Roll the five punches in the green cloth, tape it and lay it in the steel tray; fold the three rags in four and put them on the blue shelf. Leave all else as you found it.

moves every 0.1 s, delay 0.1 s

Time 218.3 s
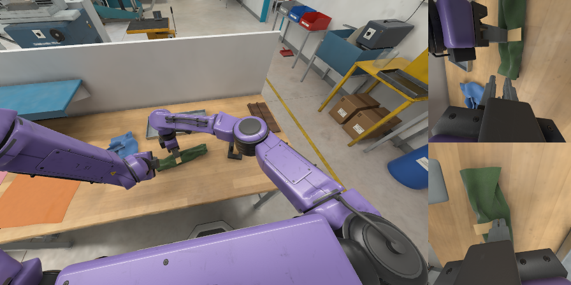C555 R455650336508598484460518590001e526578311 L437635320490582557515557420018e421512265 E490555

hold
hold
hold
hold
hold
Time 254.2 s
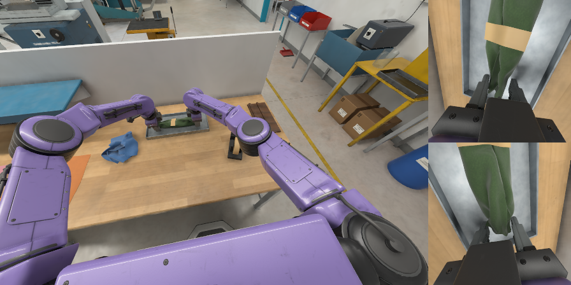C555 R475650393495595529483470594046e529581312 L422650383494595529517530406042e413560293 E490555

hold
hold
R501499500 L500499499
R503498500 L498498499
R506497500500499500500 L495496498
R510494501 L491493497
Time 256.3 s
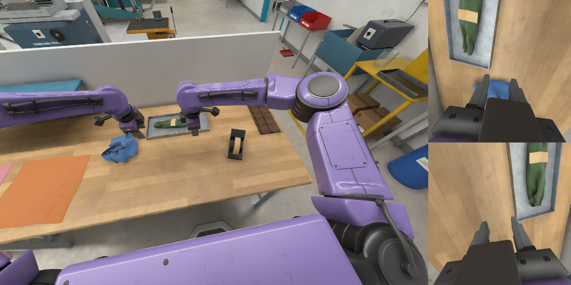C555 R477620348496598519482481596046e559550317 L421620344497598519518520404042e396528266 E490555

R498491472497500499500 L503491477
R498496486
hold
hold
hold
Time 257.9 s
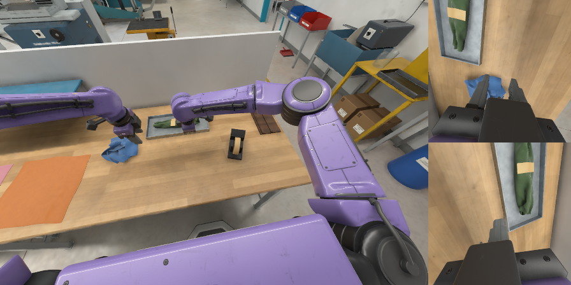C555 R470631365493591542483458589000e550557318 L421618340497598517518518403042e394525261 E490555

R487534546518500504500e479531501
R490532538515500503500
R493526528511500502500
R496517517507499501500
R498509508504499501500
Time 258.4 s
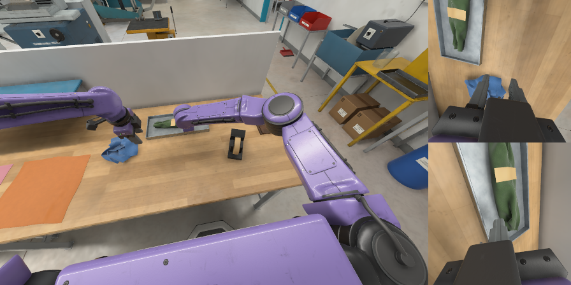C555 R466642380490581558485441579000e543567318 L421618340497598517518518403042e395525261 E490555

hold
hold
hold
hold
hold
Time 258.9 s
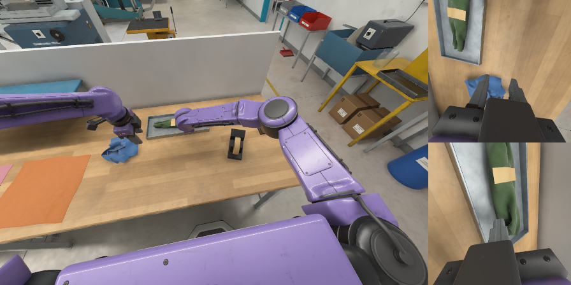C555 R466644382489579560485439577000e543567318 L421618340497598517518518403042e394525261 E490555

R500500502
R500500505
R499500507500501500500
R499500508
R499500508
R499500507
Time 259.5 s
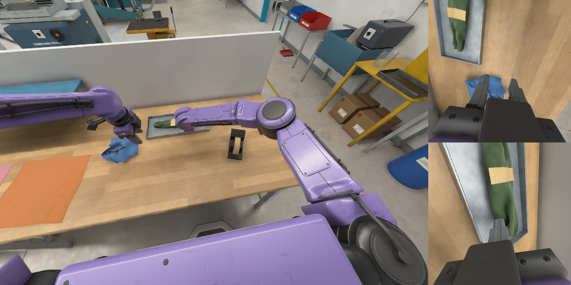C555 R466644384489579560485439578000e542568318 L421618340497598517518518403042e394525261 E490555

R499499507
R499500507
R499500508
R498500508
R498500508
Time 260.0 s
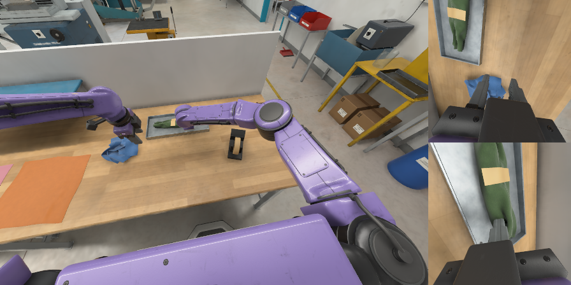C555 R465644387489579560485439578000e540570317 L421618340497598517518518403042e394525261 E490555

R499500507
R499500507
R498500507
R498500508
R498500508
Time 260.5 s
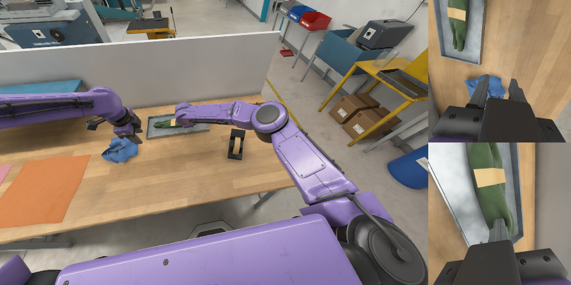C555 R464644390489579560485439578000e538571317 L421618340497598517518518403042e394525261 E490555

R498500508
R498500507
R498500507
R498500507
hold
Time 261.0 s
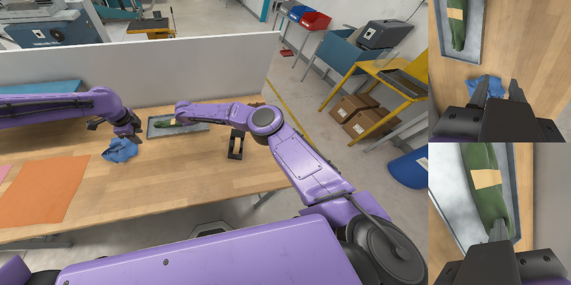C555 R463644393489579560485439578000e536573316 L421618340497598517518518403042e394525261 E490555

hold
hold
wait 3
R500497500
R500493501501500501500
R500487501e505494502
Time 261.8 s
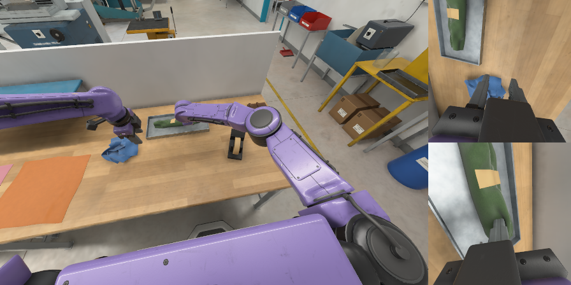C555 R463644394489579561486438577000e535573316 L421618340497598517518518403042e394525261 E490555

R501482500e507491503
R502477496e511488504
R504473491
R507471483501500500500
R511470476502500501500
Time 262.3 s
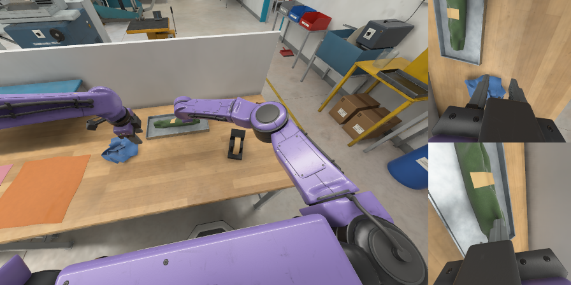C555 R464636392488578561486438577000e540568317 L421618340497598517518518403042e394526261 E490555

R517474466
R522478457502501501500e537466502
R526482451502501500500e538469500
R528484448502500500500
R528485447502500500500
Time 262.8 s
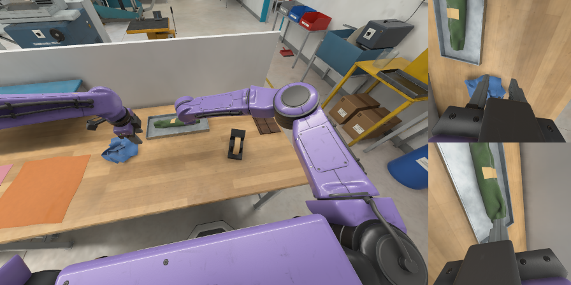C555 R471627378488576564487435575000e554554318 L421618340497598517518517403042e394526261 E490555

R528486448502500500500
R524488456e525478493
R519491465e519485494
R512495478501501500500
hold
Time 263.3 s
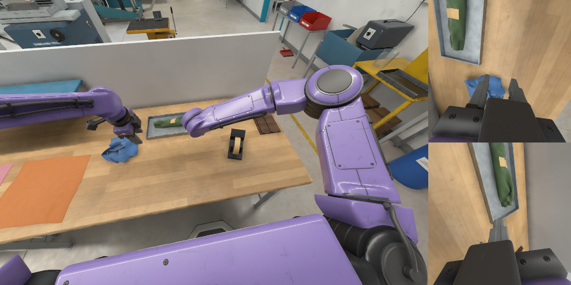C555 R480621361487574566487433573000e564546316 L421618340497598517518518403042e394526262 E490555

R503500496
R501500499500500499500
hold
hold
L496500501499496499489
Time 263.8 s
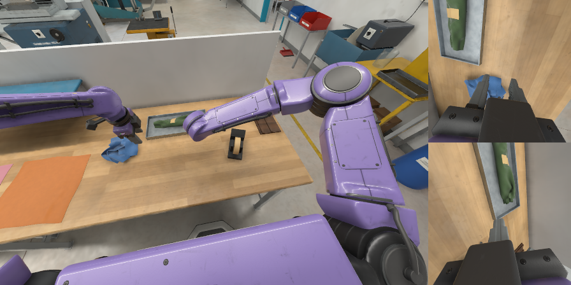C555 R481621359488574566487433573000e564545315 L421618340497598517518518403042e394525261 E490555

L491501503499491498500
L484502505499485497500
L480502507499480496500
L477502507499477496500
L476502508499475495500
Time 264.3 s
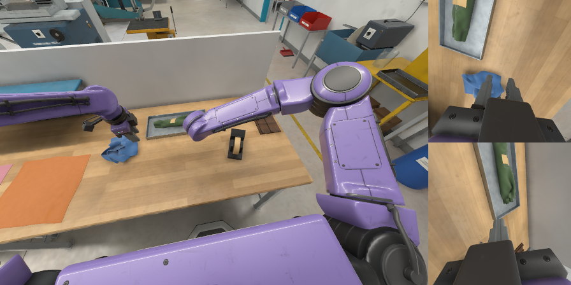C555 R481621359488574566487433573000e564545315 L416618342498599515537515408031e394526262 E490555

L475502508499475495500
L475502508499475495500
L474502508498475495500e497506504
L475502508498475495500e497507505
L475502508498475495500e497507505
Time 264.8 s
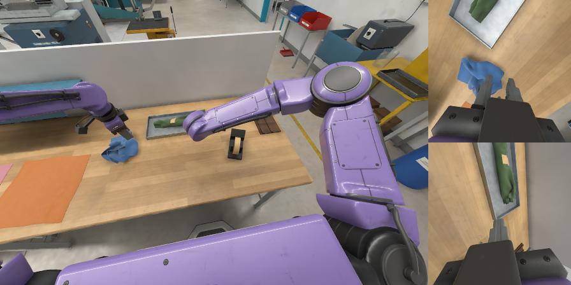C555 R481621359488574566487433573000e564545315 L406619345500599513566510426031e394528263 E490555

L475502508499475495500
L475502509499475495500
L475503509499475495500
L476504509499475495500
L476505510499475496500
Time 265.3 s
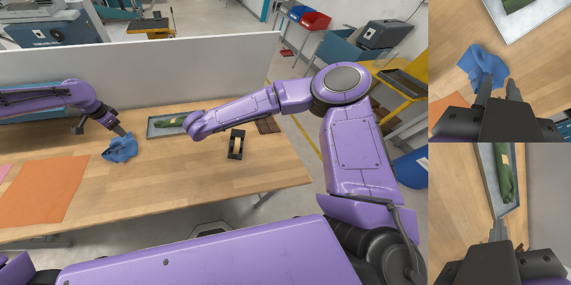C555 R481621359488574566487433573000e564545315 L396621348503599512588503452031e393530266 E490555

L474507511499475497500
L472509512499475498500
L472512514499475499500
L471514515499475500500
L471515516499475500500
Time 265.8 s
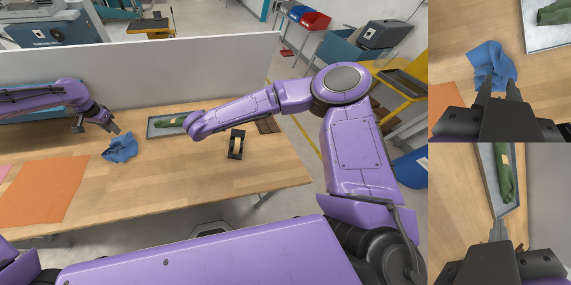C555 R481621359488574566487433573000e564545315 L386624353502599511599499484031e395535271 E490555

L471516516499475501500
L471516516499475501500
L471516516499475501500
L473517515500474500500
L474519514500475500500
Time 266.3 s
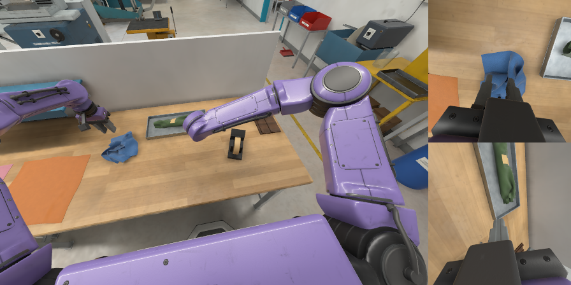C555 R481621359488574566487433573000e564545315 L374631359498600509598500518031e397545280 E490555

L477525513500478500500
L480531512500483501500
L486533510500488501500
L491530507
L496521504500496500500
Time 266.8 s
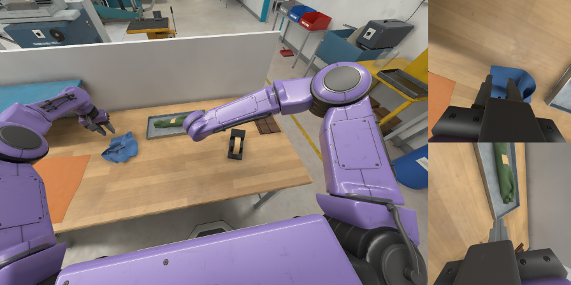C555 R481621359488574566487433573000e564545315 L367643364496600507591500541031e400559286 E490555

hold
hold
hold
hold
hold
L500504500
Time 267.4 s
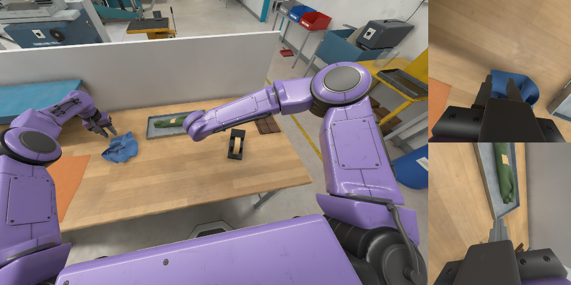C555 R481621359488574566487433573000e564545315 L367645364496600507591500542031e400563287 E490555

L500509500
L500515499501501500500
L501519500
L501518499
L501515499
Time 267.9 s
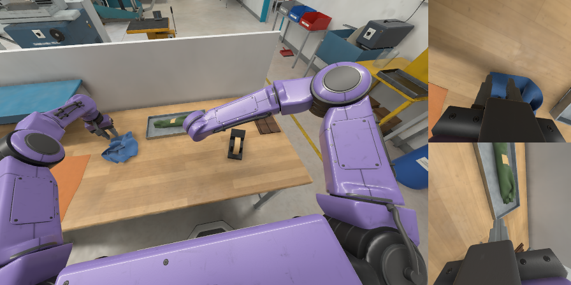C555 R481621359488574566487433573000e564545315 L367651364496600508591500541031e400566287 E490555

L500509500
L500505500
hold
hold
hold
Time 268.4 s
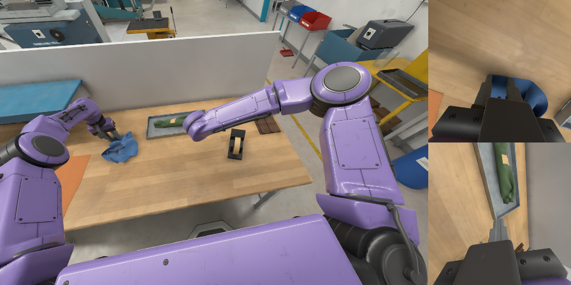C555 R481621359488574566487433573000e564545315 L367652364496600508591500541031e400567287 E490555

hold
L500501500
L500502500
L500503500
L500503500
L500503500
L500504500
hold
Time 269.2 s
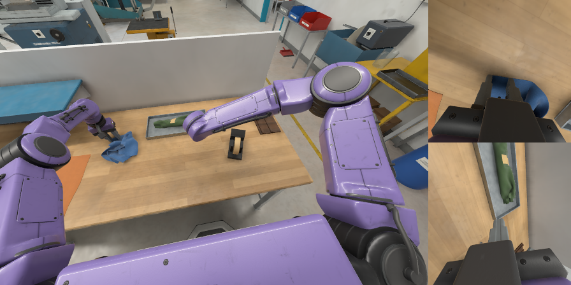C555 R481621359488574566487433573000e564545316 L366653364496600508591500541031e400569288 E490555

hold
L500503500
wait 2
L501503500500500500497
L502503501
L504503502500500500497
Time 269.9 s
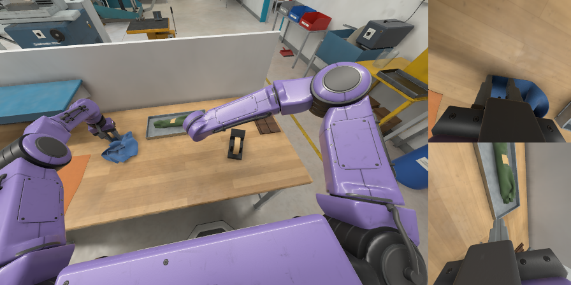C555 R481621359488574566487433573000e564545316 L367653364496600508591500541028e401569288 E490555

L505504503
L506503503500500500497
L506503503
L506504502500500500497
hold
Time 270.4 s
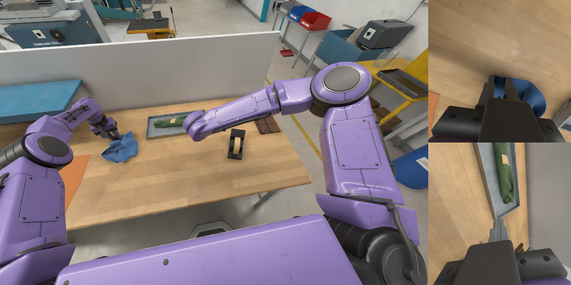C555 R481621359488574566487433573000e564545316 L369653365496600508591500541020e402569289 E490555

L503504501500500499497
hold
L501504500500500499497
L501504500500500500500
L500504500500500500497
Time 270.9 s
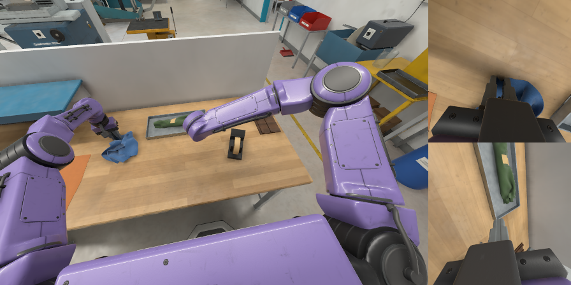C555 R481621359488574566487432573000e564545316 L369653365496600508591500541015e402569289 E490555

hold
L500504500500500500497
hold
L500504500500500500497
hold
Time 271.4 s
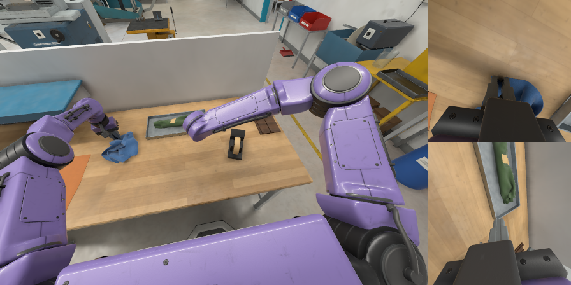C555 R481621359488574566487432573000e564545316 L369653366496600509591500541006e402569289 E490555

L500504500500500500497
hold
L500504499
hold
hold
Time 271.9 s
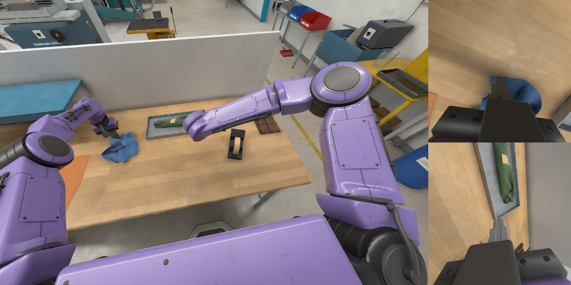C555 R481621359488574566487433573000e564545316 L369653366496600509591500541000e402568289 E490555

L500502499
L501495498
L503485497501500500500
L506471495502500501500
L508458492503500501500
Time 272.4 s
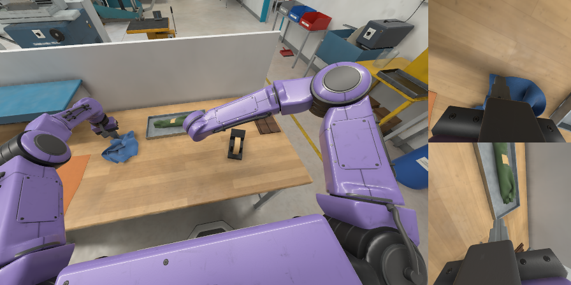C555 R481621359488574566487433573000e564545315 L370651365496600509591500541000e401562287 E490555

L511452490504502501500
L513451488505505501500
L516453487506511501500
L518454485507516500500
L520454484508520500500
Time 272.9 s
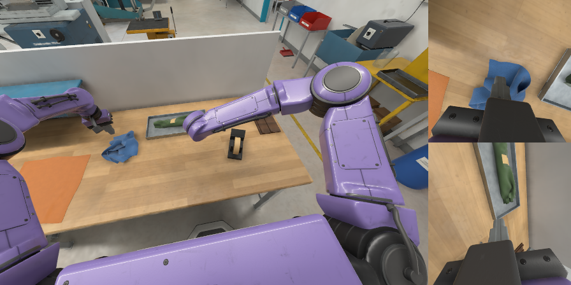C555 R481621359488574566487433573000e564545315 L375633361495599516594499535000e399540279 E490555

L522454483508522500500
L523453482508523500500
L524454482508523500500
L523454482509523500500e484476455
L523454482509523500500e484481454
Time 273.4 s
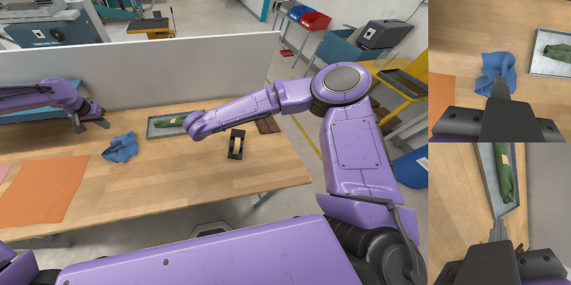C555 R481621359488574566487433573000e564545315 L384614354502596529600497503000e395526262 E490555

L523453482509523500500e484486455
L524453482508523500500e485490456
L524454482508523500500
L525454482508523500500
L525456483508523498500
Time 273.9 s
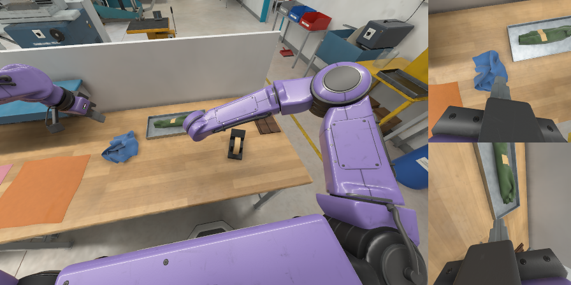C555 R481621359488574566487433573000e564545316 L392597348511592538597499476000e389522245 E490555

L525457484507523496500
L524459484506523494500
L524459484506524493500
L524459484506524493500
L525459484506524493500e483519487
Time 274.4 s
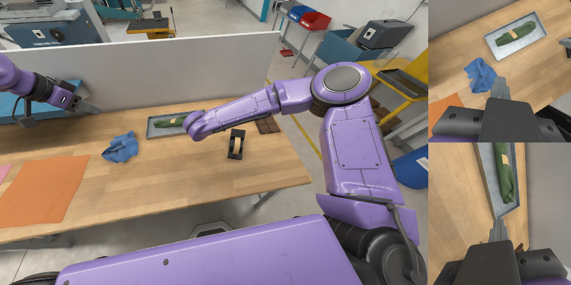C555 R481621359488574566487433573000e564545315 L402581341528587540585497448000e383525235 E490555

L525459484506524493500e481524492
L525459483506524493500e481527497
L524459483506524493500e483527501
L523460483506523493500e486524505
L523459483506523493500e490520508
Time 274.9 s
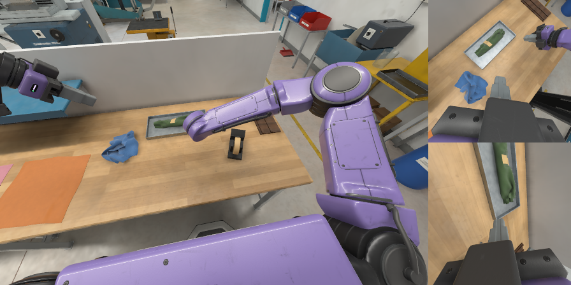C555 R481621359488574566487433573000e564545315 L413564334549580535562496421000e376534233 E490555

L523459482506523493500e493515510
L523459481506523493500e497508511
L523460482506523494500
L519466484505520494500
L516474488504516496500
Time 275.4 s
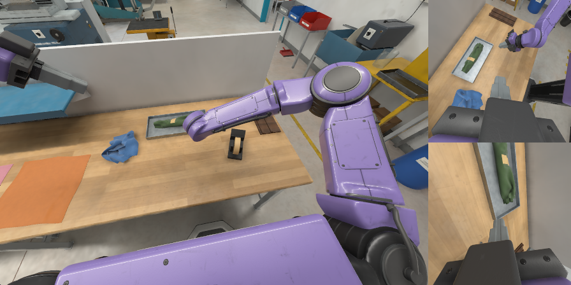C555 R481621359488574566487433573000e564545316 L421548327565573523535499406000e375537236 E490555

L510484492502510497500
hold
hold
hold
hold
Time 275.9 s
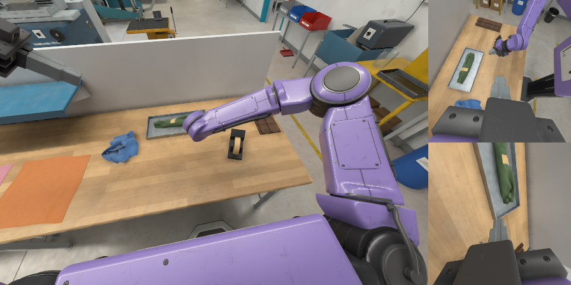C555 R481621359488574566487433573000e564545315 L424544325568571519527500404000e376536238 E490555

L496507504499496501534
L491516508497491503500
L485527514495485505500
L479536518494480506500
L476542520493477507500
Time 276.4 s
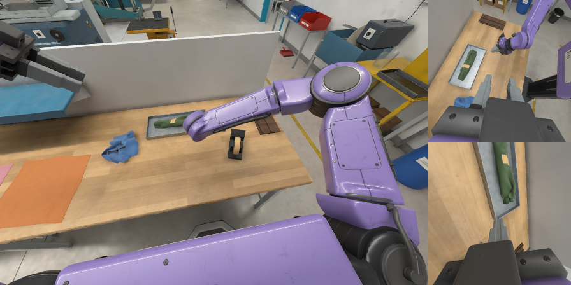C555 R481621359488574566487433573000e564545316 L421550328564573523536498407034e375537237 E490555

L474545521493476507500
L473545521493475508500
L473545521493475508500
L473545521492475508500
L473545520492475508500e502498507
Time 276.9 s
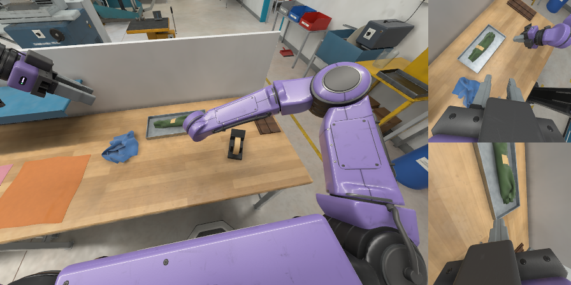C555 R481621359488574566487433573000e564545316 L411567336547582533564494424034e375538237 E490555

L473545520492475508500e504497510
L473545520493475509500e505495512
L473545520493475509500e508493515
L473545519493475509500
L473545519492475508500
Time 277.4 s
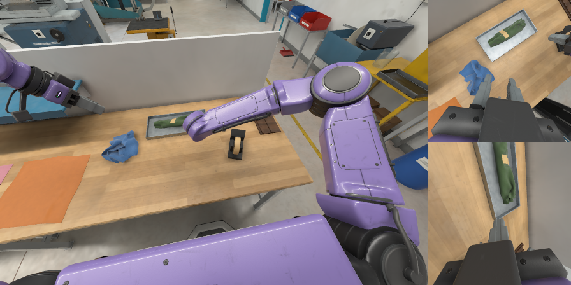C555 R481621359488574566487433573000e564545315 L400584344526589536586495450034e377536242 E490555

L473545519492475508500
L472546520492475506500
L472548520491475504500
L471549520490474502500
L472550521490474501500e516512544
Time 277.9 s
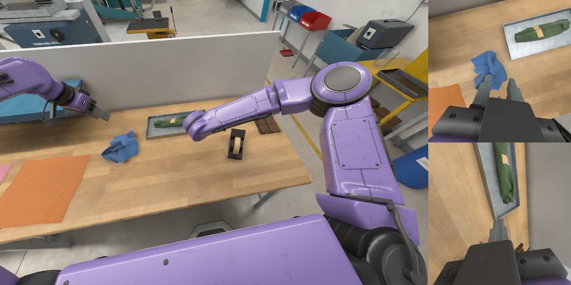C555 R481621359488574566487433573000e564545315 L389602352508595531598498481034e383534254 E490555

L473551521490474500500
L473551521490475500500
L474551521490475499500
L474551520490475500500
L476551519491476500500
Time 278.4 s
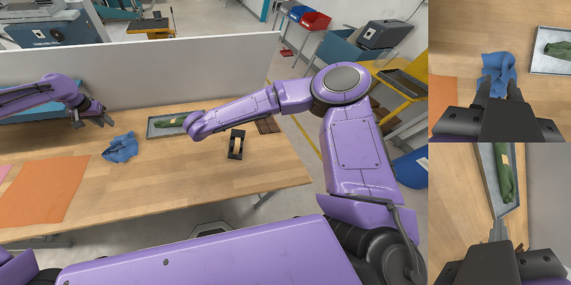C555 R481621359488574566487433573000e564545315 L378622359500599517599498516034e390544273 E490555

L479550517492478500500
L486547513494484500500
L491544510
L495541506498496500500
L497539504499498499500
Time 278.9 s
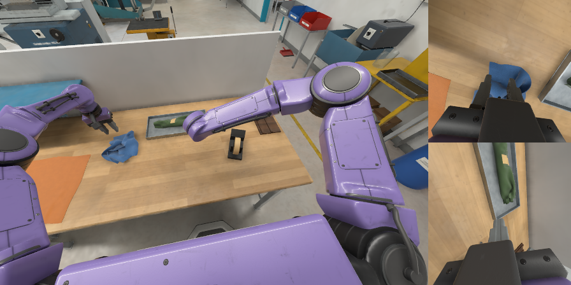C555 R481621359488574566487433573000e564545315 L371643365497600507592500539034e398562285 E490555

L499533503
L499526502
L499516502
L500508501
hold
